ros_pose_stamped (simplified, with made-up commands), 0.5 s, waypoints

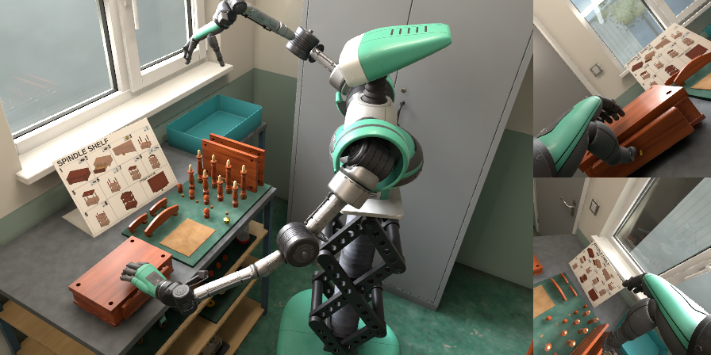R 556 -169 570, 0 0 -100, 100 0 0, 96, tips 15 -12 123, 21 106 124, 4 106 125, -13 107 122, -28 104 102. L 629 377 90, 57 -30 -77, -67 37 -64, 60, tips 15 -10 124, 21 -85 126, 4 -85 125, -13 -85 122, -27 -87 109. Base. Camera 163 1240 1112, 10 -82 -57, -99 -14 3
right_pose: {position: {x: 0.5558, y: -0.1686, z: 0.5704}, orientation: {x: -0.707, y: -0.708, z: -0.001, w: 0.002}}
right_gripper: {position: 0.0960}
right_thumb: {thumb_x: 0.0149, thumb_y: -0.0120, thumb_z: 0.1231}
right_index: {index_x: 0.0211, index_y: 0.1056, index_z: 0.1242}
right_middle: {middle_x: 0.0039, middle_y: 0.1063, middle_z: 0.1253}
right_ring: {ring_x: -0.0126, ring_y: 0.1067, ring_z: 0.1216}
right_little: {little_x: -0.0282, little_y: 0.1044, little_z: 0.1022}
left_pose: {position: {x: 0.6292, y: 0.3765, z: 0.0895}, orientation: {x: -0.480, y: 0.809, z: -0.289, w: 0.178}}
left_gripper: {position: 0.0603}
left_thumb: {thumb_x: 0.0146, thumb_y: -0.0095, thumb_z: 0.1243}
left_index: {index_x: 0.0212, index_y: -0.0847, index_z: 0.1258}
left_middle: {middle_x: 0.0038, middle_y: -0.0849, middle_z: 0.1254}
left_ring: {ring_x: -0.0126, ring_y: -0.0852, ring_z: 0.1216}
left_little: {little_x: -0.0273, little_y: -0.0870, little_z: 0.1090}
base: {forward: 0.0000, left: 0.0000, turn_left: 0.000}

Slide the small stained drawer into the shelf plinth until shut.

left_pose: {position: {x: 0.6317, y: 0.3760, z: 0.0898}, orientation: {x: -0.480, y: 0.809, z: -0.289, w: 0.178}}
left_gripper: {position: 0.0592}
left_thumb: {thumb_x: 0.0142, thumb_y: -0.0104, thumb_z: 0.1243}
left_index: {index_x: 0.0218, index_y: -0.0847, index_z: 0.1257}
left_middle: {middle_x: 0.0038, middle_y: -0.0847, middle_z: 0.1254}
left_little: {little_x: -0.0270, little_y: -0.0865, little_z: 0.1088}
